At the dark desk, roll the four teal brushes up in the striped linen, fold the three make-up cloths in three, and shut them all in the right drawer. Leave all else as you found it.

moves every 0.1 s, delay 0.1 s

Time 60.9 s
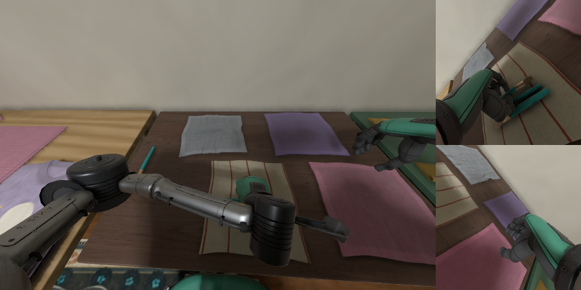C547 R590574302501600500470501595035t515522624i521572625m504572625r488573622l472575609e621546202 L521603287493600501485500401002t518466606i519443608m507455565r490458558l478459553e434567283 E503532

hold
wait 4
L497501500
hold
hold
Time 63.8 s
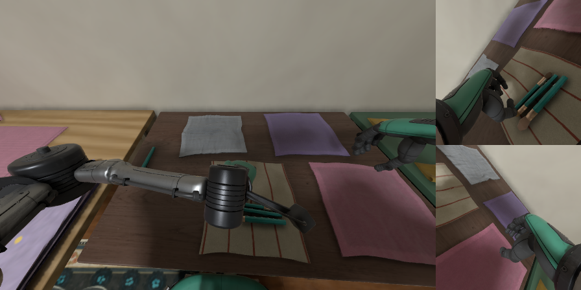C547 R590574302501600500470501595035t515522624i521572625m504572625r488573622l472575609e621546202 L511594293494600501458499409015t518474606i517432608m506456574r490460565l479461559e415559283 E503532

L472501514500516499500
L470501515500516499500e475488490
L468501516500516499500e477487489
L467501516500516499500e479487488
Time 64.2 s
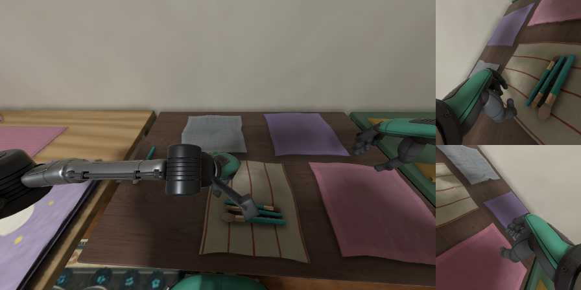C547 R590574302500600500470501595035t515522624i521572625m504572625r488573622l472575609e621546202 L501594298495600502439498421015t518474606i517432608m506456574r490460566l479461559e398555275 E503532

L466502516500516500500
L464501517500516500500
L463502516499516499500
L463502516499516499500
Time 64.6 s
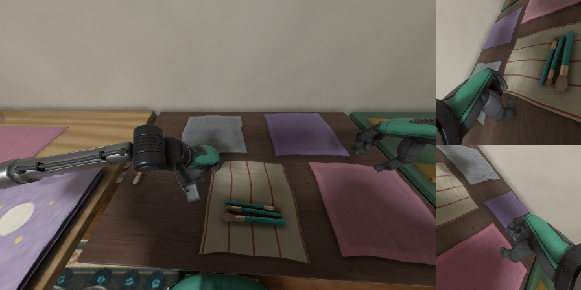C547 R590574302500600500470501595035t515522624i521572625m504572625r488573622l472575609e621546202 L488594305496600502423498436015t518474606i517432608m506456574r490460566l479461559e384549264 E503532

L463502516499516499500
L462501516500517500500
L461502516500517500500
L461502515499517500500
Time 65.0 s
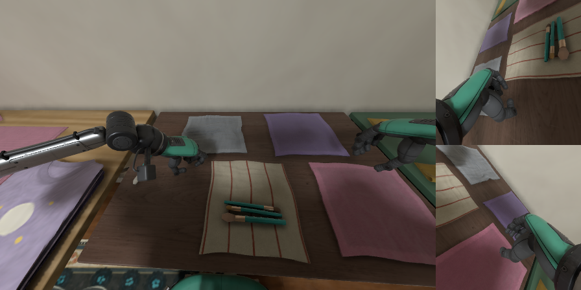C547 R590574302501600500470501595035t515522624i521572625m504572625r488573622l472575609e621546202 L474594312498600502411499455015t518474606i517432608m506456574r490460566l479461559e376545254 E503532

L461502514499517500500
L462501513499517499500
L462502513499517499500
L462502512500516500500
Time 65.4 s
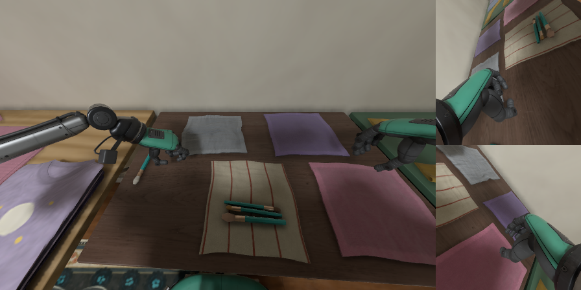C547 R590574302501600500470501595035t515522624i521572625m504572625r488573622l472575609e621546202 L459594318499600501403499476015t518474606i517432608m506456574r490460566l479461559e374544250 E503532

L463502511500516500500
L464502510500516500500e511502520
L465504509499516500500e512502522
L468508507499512500500
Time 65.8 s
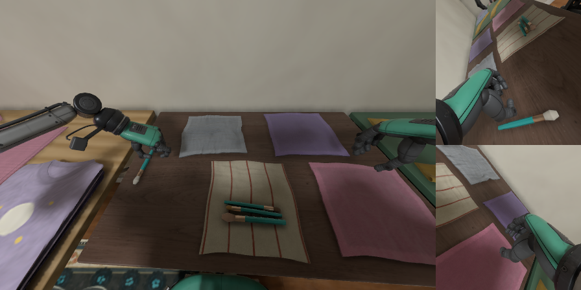C547 R590574302501600500470501595035t515522624i521572625m504572625r488573622l472575609e621546202 L444595323500600501400500498015t518474606i517432608m506456574r490460566l479461559e374544251 E503532

L472513505
L478516503500502500500
L484515502
L491510501
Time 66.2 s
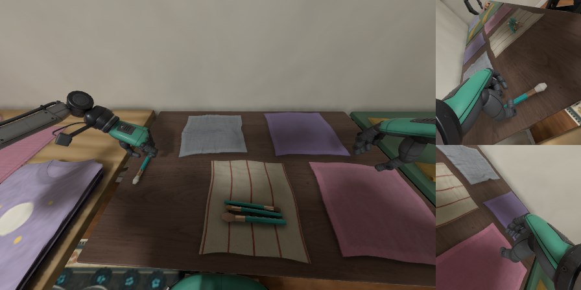C547 R590574302501600500470501595035t515522624i521572625m504572625r488573622l472575609e621546201 L433598325500600500400500509015t518474606i517432608m506456574r490460566l479461559e375545252 E503532

hold
hold
hold
hold
L499504498
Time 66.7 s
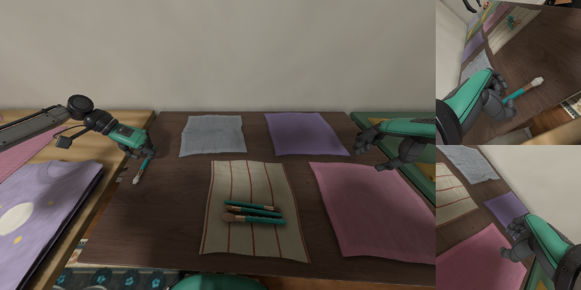C547 R590574302501600500470501595035t515522624i521572625m504572625r488573622l472575609e621546201 L431600326500600500400500509015t518474606i517432608m506456574r490460566l479461559e375545252 E503532

L499507498
L499511498
L499513499
L500514498
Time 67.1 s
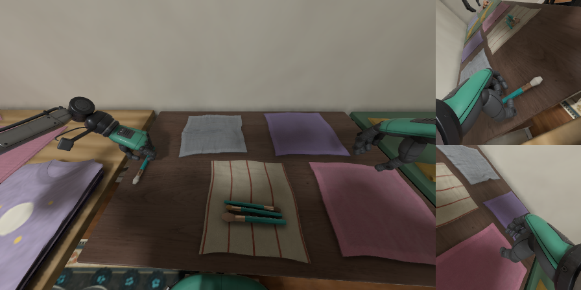C547 R590574302501600500470501595035t515522624i521572625m504572625r488573622l472575609e621546202 L431602326500600500400500509015t518474606i517432608m506456574r490460566l479461559e375546252 E503532

L500513498
L500511498
L499508499
hold
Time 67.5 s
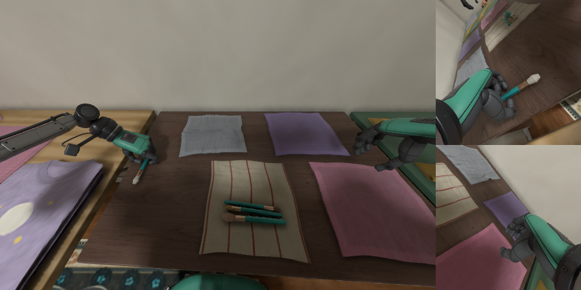C547 R590574302501600500470501595035t515522624i521572625m504572625r488573622l472575609e621546201 L432607325500600500400500509015t518474606i517432608m506456574r490460566l479461559e375547252 E503532

hold
Lt500497500i500503500
Lt500495500i501505500
hold
Li501505500
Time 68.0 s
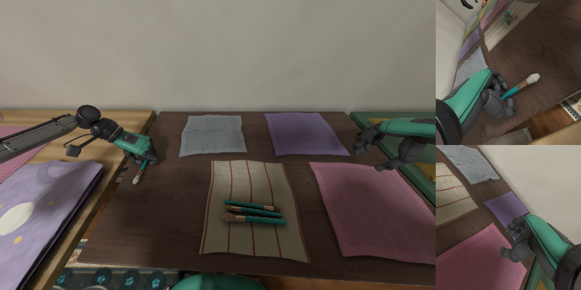C547 R590574302501600500470501595035t515522624i521572625m504572625r488573622l472575609e621546202 L432607325500600500400500509011t518471606i517434608m506456574r490460566l479461559e375548252 E503532

Li500505500
L499502499t500499500i500505500
Lt500498500i500505500
Lt500497500i501505500
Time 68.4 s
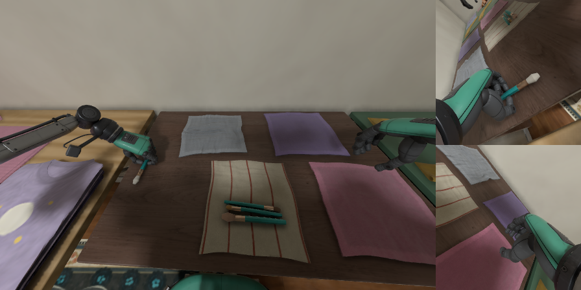C547 R590574302501600500470501595035t515522624i521572625m504572625r488573622l472575609e621546202 L432607325500600500400500509006t518468606i518440608m506456574r490460566l479461559e375548252 E503532

Lt500500499i500501500
Lt500498498i500502498m500500499r500500498l500500499
Lt500497498i500503498m500500497r500500497l501500497
Lt501496499
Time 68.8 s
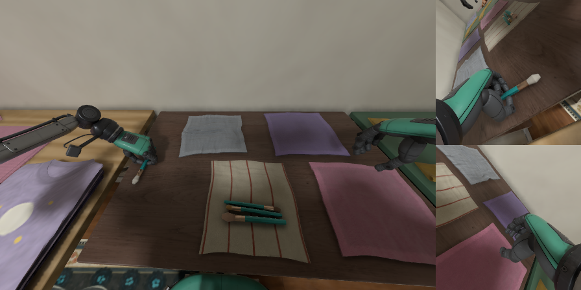C547 R590574302501600500470501595035t515522624i521572625m504572625r488573622l472575609e621546202 L432608325500600500400500509004t518467606i518442607m506456573r490460565l478461559e375548252 E503532

Lm500500497r500500497
Lt500497499m500500497r500500497l500500498
Li501504499m500500497l500500498
Lm500500497r500500497l500499498
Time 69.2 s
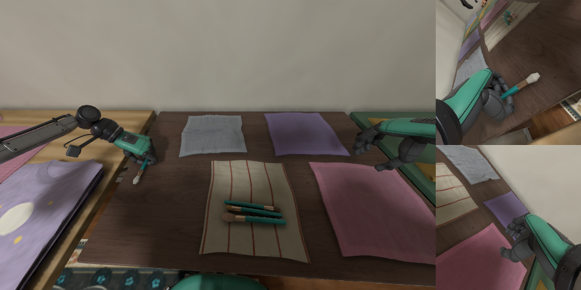C547 R590574302501600500470501595035t515522624i521572625m504572625r488573622l472575609e621546202 L432608325500600500400500509003t518467606i518442607m506456569r490460561l479461556e375548252 E503532

L499500499
L499496499m500500497r500499498l500499498
L498493499
L498491499
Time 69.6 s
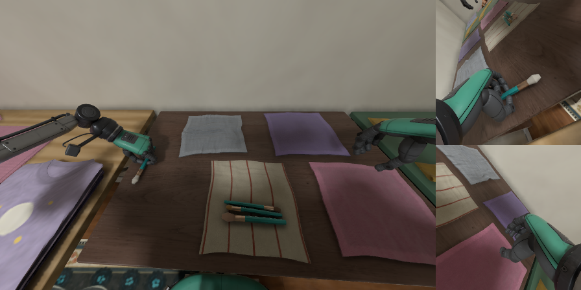C547 R590574302501600500470501595035t515522624i521572625m504572625r488573622l472575609e621546201 L432606325500600500400500509003t518467606i519442608m506456566r490459559l478459553e375547252 E503532

L499491499m500499499r500499499l500499499
L499491499
L499491499
L499492499
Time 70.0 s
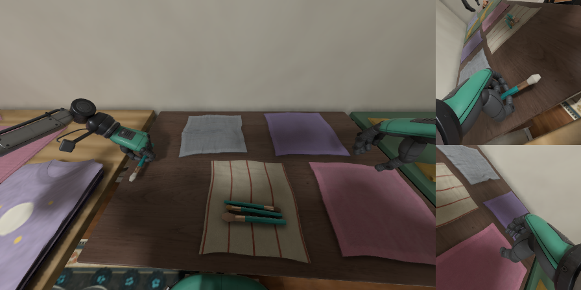C547 R590574302501600500470501595035t515522624i521572625m504572625r488573622l472575609e621546201 L432602325500600500400500509003t518467606i519442608m506455564r490458558l478459552e375546251 E503532

L499494499
hold
hold
hold
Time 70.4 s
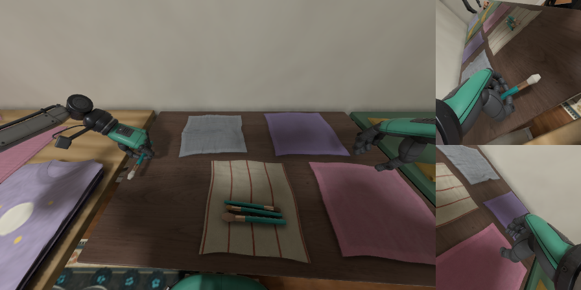C547 R590574302501600500470501595035t515522624i521572625m504572625r488573622l472575609e621546201 L432600325500600500400500509003t518467606i519442608m506455564r490458558l478458552e375546251 E503532

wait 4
L499502498
hold
hold
hold
L502499498500498500500
L507496497500495500500
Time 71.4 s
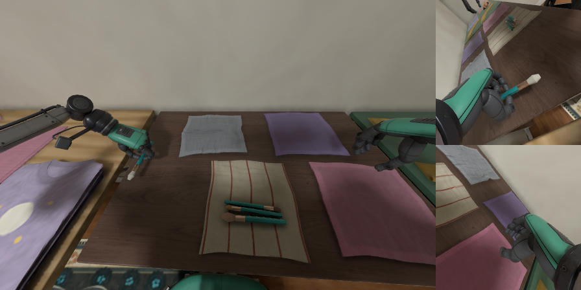C547 R590574302501600500470501595035t515522624i521572625m504572625r488573622l472575609e621546201 L432600325500600500400500509003t518467606i519442608m506455564r490458558l478458552e375546251 E503532

L512494495500491500500
L515493493500489499500
L518492492500488499500
L520491491500487499500
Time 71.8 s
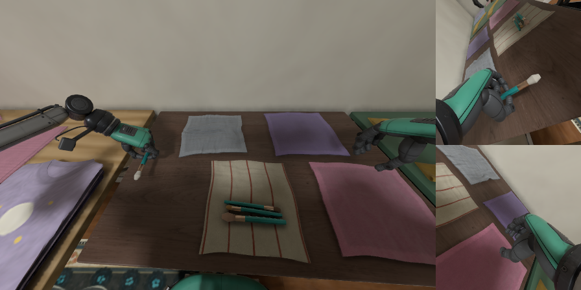C547 R590574302501600500470501595035t515522624i521572625m504572625r488573622l472575609e621546201 L437597323500600500400500496003t518467606i519442608m506455564r490458558l478458552e373545249 E503532

L521491490500486499500e503496507
L521492489500486499500e504496509
L521493489500486499500
L522495489500486500500
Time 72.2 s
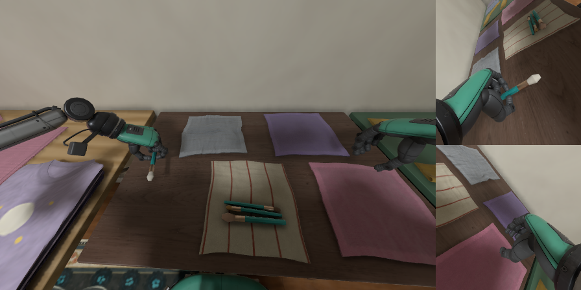C547 R590574302501600500470501595035t515522624i521572625m504572625r488573622l472575609e621546202 L447593320500600500403500477003t518467606i519442608m506455564r490458558l478458552e371542246 E503532

L522495489500486500500
L523496488500486499500
L522497487500486499500
L522498487500486499500t501498499i500504497
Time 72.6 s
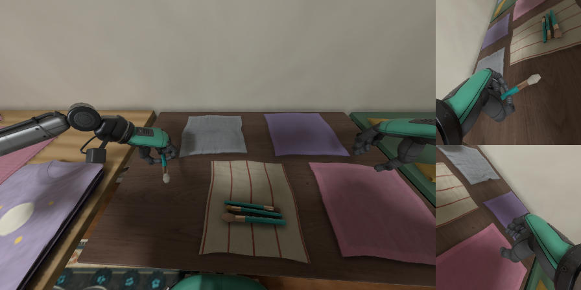C547 R590574302501600500470501595035t515522624i521572625m504572625r488573622l472575609e621546202 L456591316500600500409500458003t518467606i519442608m506455564r490458558l478458552e371541245 E503532

L523498487500486499500
L524499487500485499500
L525500486500485499500
L525501486500485500500
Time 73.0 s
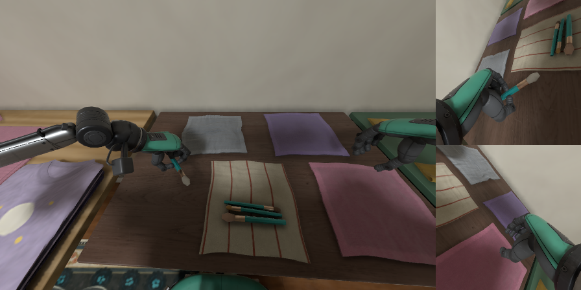C547 R590574302501600500470501595035t515522624i521572625m504572625r488573622l472575609e621546202 L467590311500600500419500441003t518467606i518442607m506455564r490458558l478458552e372542246 E503532

L527502485500486500500
L528502484500486499500e529513544
L530503482500486499500e534514548
L531503481500485499500e540516550
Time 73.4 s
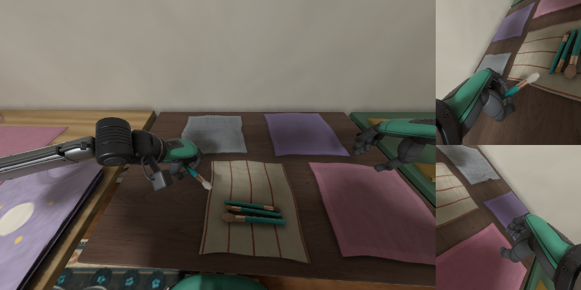C547 R590574302501600500470501595035t515522624i521572625m504572625r488573622l472575609e621546202 L479590305500600500432500426003t518467606i518442607m506455564r490458558l478458552e376545254 E503532

L532504481500485499500
L533504481500485499500
L533506480499486500500
L532505480500486500500
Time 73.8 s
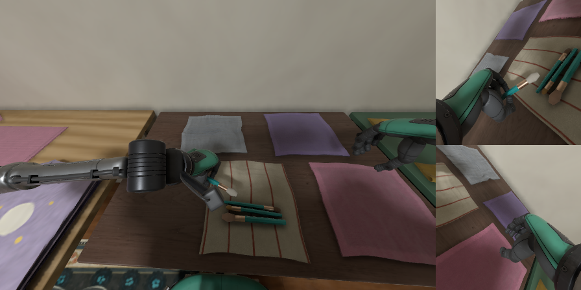C547 R590574302501600500470501595035t515522624i521572625m504572625r488573622l472575609e621546202 L493592298500600501449501414003t518467606i518442607m506455564r490458558l478458552e387551267 E503532

L531506480500486500500
L529507480500485499500e569514534
L528508481499486499500e569512528
L526509482500486500500e568512521
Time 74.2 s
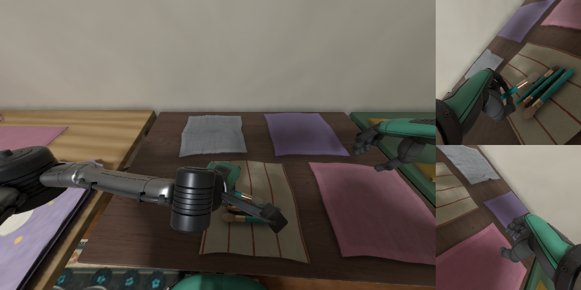C547 R590574302501600500470501595035t515522624i521572625m504572625r488573622l472575609e621546202 L506593290501600501467501406003t518467606i518442607m506455564r490458558l478458552e406557279 E503532

L523510482500486500500e565513514
L520510483500486500500e560511509
L516512485500489500500e550504507
L512515488500493500500e540496506
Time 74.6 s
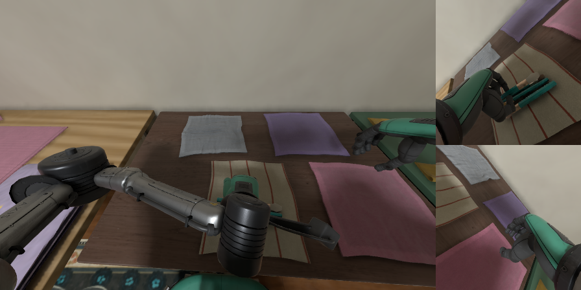C547 R590574302501600500470501595035t515522624i521572625m504572625r488573622l472575609e621546202 L515597283500600500486500401003t518467606i518442607m506455564r490458558l478458552e425562284 E503532

L507516492500497500500e528496504
L503516495e521501501
L500511497e517503500
Le515501501
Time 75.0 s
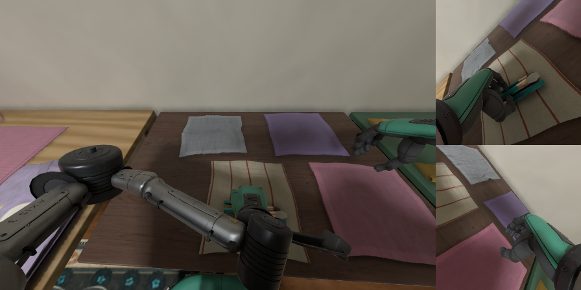C547 R590574302501600500470501595035t515522624i521572625m504572625r488573622l472575609e621546202 L518603280500600500490500401003t518467606i518442607m506455564r490458558l478458552e432562285 E503532

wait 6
L498501500
hold
hold
hold
Lt500499499i501502499
Lt499500500i500501500
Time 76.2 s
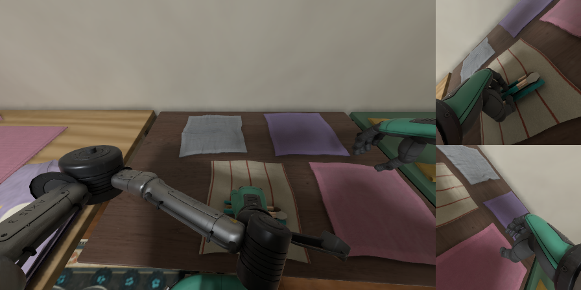C547 R590574302501600500470501595035t515522624i521572625m504572625r488573622l472575609e621546202 L518603280500600500490500401003t518467606i518442607m506455564r490458558l478458552e432563285 E503532

Lt500501500i500499500
Lt500502500i499498500
Lt501503500i500498499
Lt501504501i500497500
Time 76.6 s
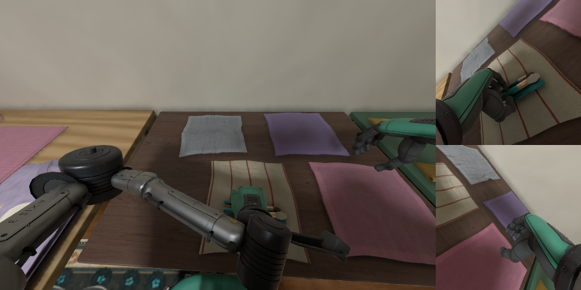C547 R590574302501600500470501595035t515522624i521572625m504572625r488573622l472575609e621546202 L518603280500600500490500401006t518468607i518440608m506455564r490458558l478458552e432563285 E503532

Lt499507501i499492500m500501504r500500502l500501502
Lt499505500m500501507l501503503
Lm500501507r500501506l501502504
Lt499500499m500500505l500500502
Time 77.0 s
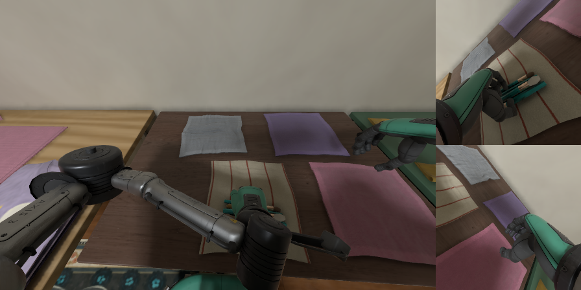C547 R590574302501600500470501595035t515522624i521572625m504572625r488573622l472575609e621546202 L518603280500600500490500401015t518475607i517433607m506456568r490458559l478460554e432563285 E503532

Lm500500503r500501505l500500502
Lm500500502r500500502l500501502
Lr500500502l501501503
Lm500500501
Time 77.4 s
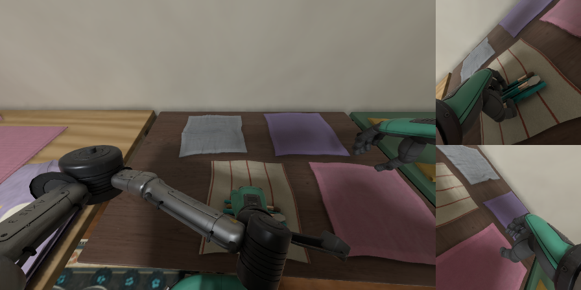C547 R590574302501600500470501595035t515522624i521572625m504572625r488573622l472575609e621546202 L518603280500600500490500401016t517475606i517432607m506456573r490459565l478461557e432563285 E503532

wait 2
R496500499 L498492499
R494501499 L497483500e516485507
R491501499 L496478501e515475510
R488501500 L494479502500501500500e512470511
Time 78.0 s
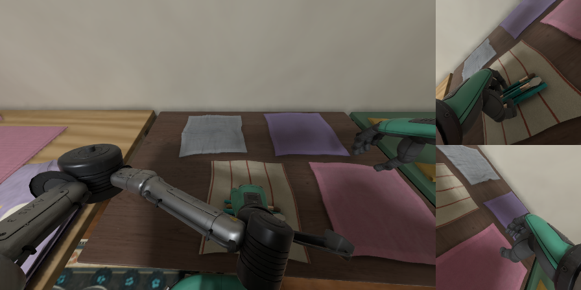C547 R589574302501600500470501595035t515522624i521572625m504572625r488573622l472575609e621546202 L518600280500600500490500401016t517475606i517432607m506457574r490459566l479461559e433561286 E503532

R483502500 L492482503500504500500e505470509
R478503500 L489486505500506500500e498470507
R474504501 L484489508500506500500e492471505
R472505501500499500500 L480491510500506500500e486478502
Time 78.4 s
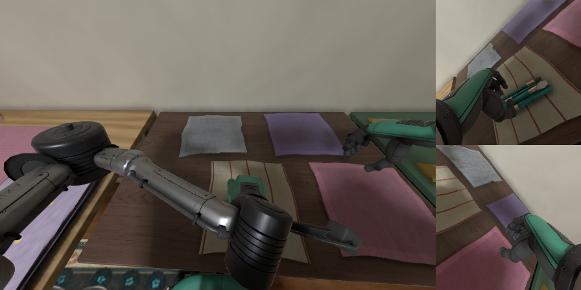C547 R584575303501600500470501595035t515522624i521572625m504572625r488573622l472575609e621544204 L516592282500600500485500401016t517475606i517432607m506457574r490459566l479461559e429549289 E503532

R468506501 L476492512500506500500e481486499
R465505501 L473492514500507500500
R461507501500499500500 L469494516501507500500
R458507502 L465495518501506500500
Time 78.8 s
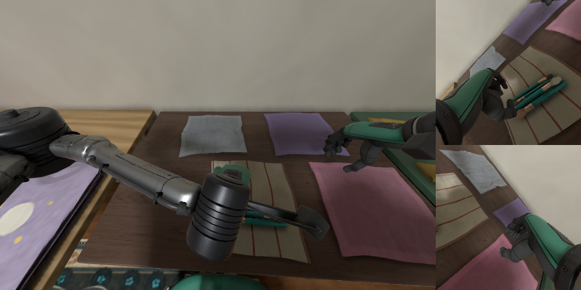C547 R572577303500600499469501595035t515522624i521572625m504572625r488573622l472575609e622539209 L507588287500600500477500403016t517475606i517432607m506457574r490459566l479461559e415542287 E503532

R455509502 L461496520500506500500
R451510502 L458497522500506500500
R447510502501499500500 L454498524500506500500
R444511502 L451499525500506500500
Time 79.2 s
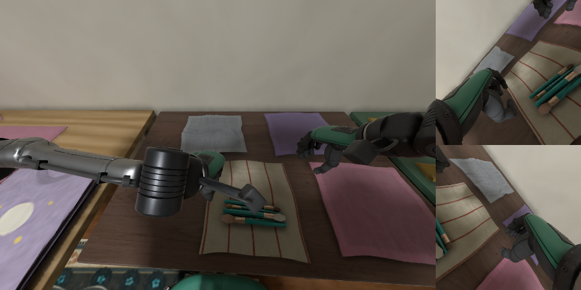C547 R555580304500600500468500595035t515522624i521572625m504572625r488573622l472575609e622528223 L493586294500600500468500405016t517475606i517432607m506457574r490459566l479461559e394540276 E503532

R446510502e484478543 L451499524500506500500
R451510502 L455500523500505500500
R460508501 L464501518500503500500
R471506501500499500500 L474502513500502500500
